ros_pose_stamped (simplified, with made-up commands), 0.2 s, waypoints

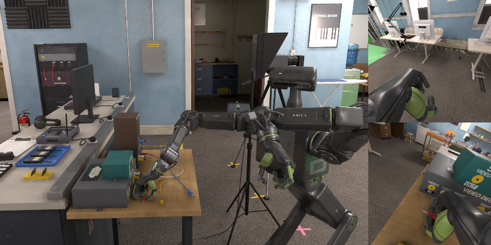R 636 -235 836, 15 23 -96, 84 -55 0, 1, tips 18 35 105, 19 57 107, 6 44 70, -10 40 62, -21 39 56. L 493 330 1106, 51 12 -85, 24 -97 1, 12, tips 17 -27 106, 18 -66 108, 6 -43 74, -10 -40 66, -21 -39 59. Base. Camera 1103 895 1516, -49 -83 -26, -86 51 -1
right_pose: {position: {x: 0.6361, y: -0.2354, z: 0.8364}, orientation: {x: -0.870, y: -0.472, z: -0.124, w: 0.065}}
right_gripper: {position: 0.0006}
right_thumb: {thumb_x: 0.0176, thumb_y: 0.0349, thumb_z: 0.1054}
right_index: {index_x: 0.0192, index_y: 0.0573, index_z: 0.1068}
right_middle: {middle_x: 0.0064, middle_y: 0.0436, middle_z: 0.0697}
right_ring: {ring_x: -0.0099, ring_y: 0.0404, ring_z: 0.0620}
right_little: {little_x: -0.0208, little_y: 0.0391, little_z: 0.0562}
left_pose: {position: {x: 0.4927, y: 0.3304, z: 1.1058}, orientation: {x: -0.955, y: -0.118, z: -0.269, w: 0.030}}
left_gripper: {position: 0.0123}
left_thumb: {thumb_x: 0.0174, thumb_y: -0.0274, thumb_z: 0.1060}
left_index: {index_x: 0.0176, index_y: -0.0661, index_z: 0.1076}
left_middle: {middle_x: 0.0059, middle_y: -0.0433, middle_z: 0.0741}
left_ring: {ring_x: -0.0096, ring_y: -0.0403, ring_z: 0.0658}
left_little: {little_x: -0.0213, little_y: -0.0388, little_z: 0.0594}
base: {forward: 0.0000, left: 0.0000, turn_left: 0.000}

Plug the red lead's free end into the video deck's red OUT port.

right_pose: {position: {x: 0.6271, y: -0.2300, z: 0.8371}, orientation: {x: -0.870, y: -0.471, z: -0.125, w: 0.066}}
right_gripper: {position: 0.0000}
right_thumb: {thumb_x: 0.0186, thumb_y: 0.0419, thumb_z: 0.1024}
right_index: {index_x: 0.0202, index_y: 0.0503, index_z: 0.1038}
right_middle: {middle_x: 0.0064, middle_y: 0.0436, middle_z: 0.0667}
right_ring: {ring_x: -0.0099, ring_y: 0.0404, ring_z: 0.0590}
right_little: {little_x: -0.0208, little_y: 0.0391, little_z: 0.0542}
left_pose: {position: {x: 0.4926, y: 0.3307, z: 1.1057}, orientation: {x: -0.955, y: -0.118, z: -0.269, w: 0.030}}
left_gripper: {position: 0.0119}
left_thumb: {thumb_x: 0.0174, thumb_y: -0.0275, thumb_z: 0.1060}
left_index: {index_x: 0.0176, index_y: -0.0659, index_z: 0.1076}
left_middle: {middle_x: 0.0059, middle_y: -0.0434, middle_z: 0.0743}
left_ring: {ring_x: -0.0097, ring_y: -0.0399, ring_z: 0.0652}
left_little: {little_x: -0.0209, little_y: -0.0388, little_z: 0.0592}
base: {forward: 0.0001, left: 0.0000, turn_left: 0.000}
